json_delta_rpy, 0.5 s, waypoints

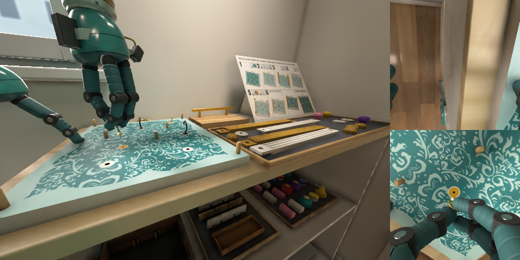R 436 9 874, 1 -1 -100, -69 -72 0, 0, tips 0 -7 146, 12 5 147, -12 4 146. L 504 167 817, 2 -17 -99, 2 -99 17, 126, tips 0 76 145, 12 -74 147, -12 -74 147. Base. Head -23 17. Camera 176 -36 923, 88 -37 -29, -39 -92 0

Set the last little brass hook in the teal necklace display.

{"right": {"position": {"x": -0.3, "y": 4.8, "z": -5.2}, "rotation": {"roll": 0.1, "pitch": 0.4, "yaw": -0.6}, "thumb": {"thumb_x": 0.0, "thumb_y": 2.4, "thumb_z": -1.2}, "index": {"index_x": 0.0, "index_y": -3.6, "index_z": -1.4}, "middle": {"middle_x": 0.0, "middle_y": -1.0, "middle_z": -0.3}}, "left": {"position": {"x": -1.0, "y": 2.0, "z": -13.7}, "rotation": {"roll": 4.3, "pitch": 0.9, "yaw": 0.2}, "grip": 0.94, "thumb": {"thumb_x": 0.0, "thumb_y": -15.7, "thumb_z": 5.4}}, "base": {"forward": 0.0, "left": 0.1, "turn_left": 0.0}, "head": {"pan": 0.1, "tilt": 0.0}}
